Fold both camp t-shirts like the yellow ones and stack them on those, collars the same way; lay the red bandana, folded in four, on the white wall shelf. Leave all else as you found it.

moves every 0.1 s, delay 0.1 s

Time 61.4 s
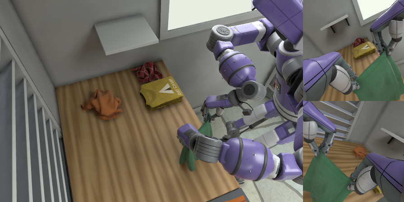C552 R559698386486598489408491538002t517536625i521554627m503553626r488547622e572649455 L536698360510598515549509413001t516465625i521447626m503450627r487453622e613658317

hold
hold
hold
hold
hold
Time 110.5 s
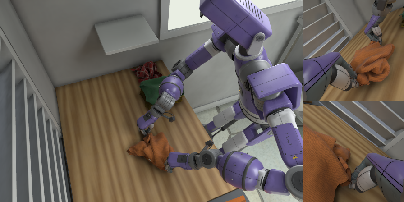C552 R492750399500600500407500464000t515542624i522552626m505542622r487547622e541715478 L521738351483598504596518477000t516459625i522445627m504452624r487453622e607661304

Rt507544472
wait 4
R500498501
R499493503499500501500
R498488506499500503500
R497485508499499503500
R497484509499498504500
R497484510498498504500e496495515
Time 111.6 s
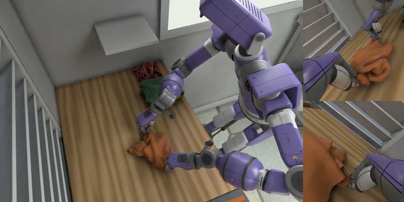C552 R491745401496600499407496464000t514542624i523553626m505542622r487547622e541715481 L521738351483598504596518477000t516459625i522445627m504452624r487453622e607661304

R496485511498496504500
R495486511498495504500
R496489509498496504500
R497492507499497503500
hold
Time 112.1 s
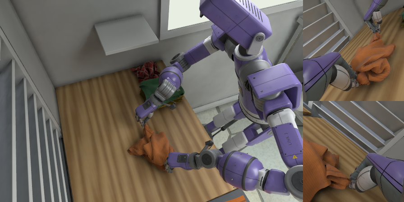C552 R488737407488599495411487457000t514542624i523553626m505542622r487547622e539712490 L521738351483598504596518477000t516459625i522445627m504452624r487453622e607661304

hold
hold
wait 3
R500500501 L499500501
R498500503 L498500503500501500500 B499501502
R496500507499501500500 L495500505 B497502505
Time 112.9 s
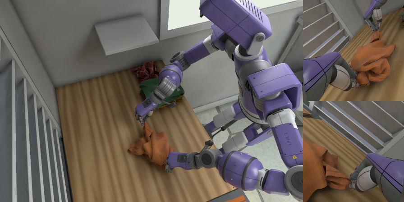C552 R488737408488599494411486456000t514542624i523553626m505542622r487547622e539712490 L521738351483598504596518476000t516459625i522445627m504452624r487453622e607661304

R495500510 L492500507500502500500 B496503508
R495500513500502500500 L490500510500502500500 B496504511
R493500516500503500500 L487500513500502500500 B495505514
R490500520500503500500 L483500516500503500500 B494506516
R489500522500503500500 L482500518500504500500 B493507518
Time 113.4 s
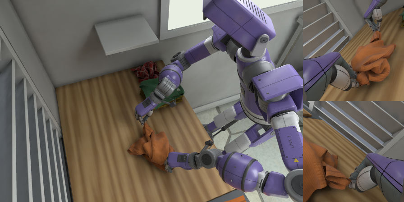C552 R488737408488599494411486456000t514542624i523553626m505542622r487547622e540712491 L521738351483598504596517477000t516459625i522445627m504452624r487453622e608664302

R489500524500504500500 L482500520500504500500 B492507519
R488500525500505500500 L480500520500504500500 B491508521
R487500527500504500500e501493519 L478499522500504500500 B491508522
R487500527500504500500e501492520 L478499522500504501500 B491509522
R487500527500505500500 L478500522500505501500 B491509522
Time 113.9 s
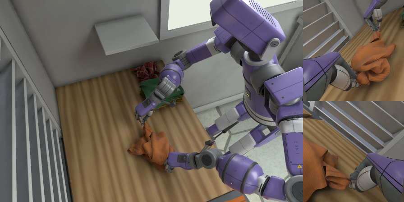C552 R488737408488599494411486456000t514542624i523553626m505542622r487547622e542710491 L521738351483598504596517477000t516459625i522445627m504452624r487453622e608669299

R488501527500505500500 L479500521500505500500 B491508522
R487500526500504501500 L479500522500504500500e470503507 B491508522
R487500526500504500500 L479499522500504500500 B491508521
R488500524500504500500 L481500519500504500500 B492507520
R490500521501503500500 L483500517500503500500 B493507518
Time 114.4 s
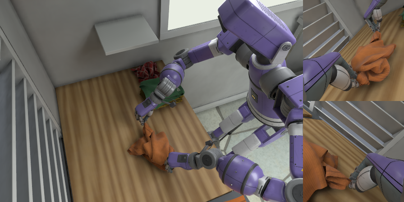C552 R488737408488599494411486456000t514542624i523553626m505542622r487547622e544707490 L522738351483598504596517477000t516459625i522445627m504452624r487453622e609671298

R491500518500503500500 L485499515500503500500 B494506516
R492500516500503500500 L487500512500503500500 B495505513
R494500514 L490500510 B495504511
R495500510500501500500 L492500508500501500500 B496503508
R497500505500501500500 L495500505500501500500 B498502505
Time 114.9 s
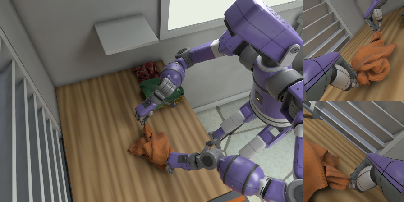C552 R488737407488599494412486456000t514542624i523553626m505542622r487547622e546705490 L522738350483598504596517477000t516459625i522445627m504452624r487453622e610673298

R498500502
L499501500
hold
hold
hold
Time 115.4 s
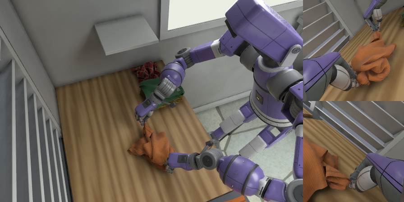C552 R488737407488599494411486456000t514542624i523553626m505542622r487547622e546705489 L522738350483598504596517477000t516459625i522445627m504452624r487453622e610673298

R500500500 L500500500
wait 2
R500493501499500502500 L499493497500499501500
R500485501498500504500 L498485493501499503500
R501476502496499507500 L497476489501498505500
R501471502495499508500 L497470487501497506500
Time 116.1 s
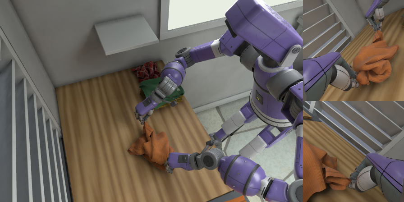C552 R488733407485599493412483456000t514542624i523553626m505542622r487547622e546704490 L521735349481598504596519478000t516459625i522445627m504452624r487453622e612672298

R501467502495500509500 L497466485501497507500
R501467502496500509500 L497467486502497507500
R500468501496500509500 L497467487502497508500
R500467501495500510500 L497466487501496509500
R500469500495500510500e499493507 L498467487501496509500e515491496
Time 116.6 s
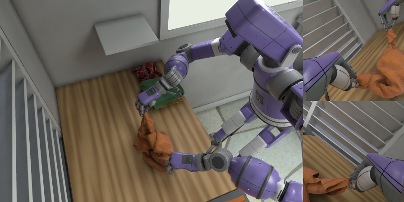C552 R488716408468594484417465458000t514542624i523553626m505542622r487547622e546702495 L519717341468595505593532484000t516459625i522445627m504452624r487453622e620668295

R499469500495500510500 L499467487501496510500e514491497
R498468499495500509500 L499467488501496511500
R497468499495500509500 L500468488501496511500
R496468499495500510500 L500467488501496511500
R497468499495499510500 L499467488501496511500
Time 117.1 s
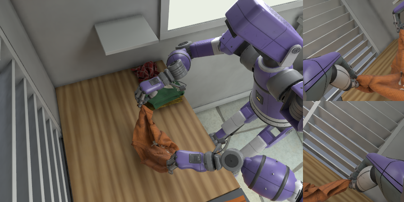C552 R486698407452584476425446462000t514543624i523553626m505542622r487547622e545699497 L518699334450587504586550492000t516459625i522445627m504451624r487453622e628664293

R497468499495499509500 L499467489501496511500
R497467499495500509500 L499466488501495511500
R498468499495500508500 L499467489500495510500
R497467500495500508500e494492499 L498466489500495510500
R497467500496499508500 L498467489500496510500
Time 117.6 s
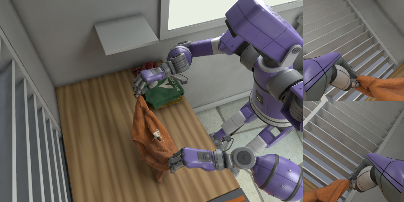C552 R484678407438571468436430468000t514543624i523553626m505542622r487547622e543696496 L517678327432574499574568500000t515458625i522445627m504451624r487453622e634663292

R497466501496499508500 L498466489499496510500
R497466501496499508500 L499466489499496510500e502494500
R497467501496498507500 L499467490499495510500
R498473501497498505500 L499474492500496508500
R498481502498499504500 L498481495500498505500
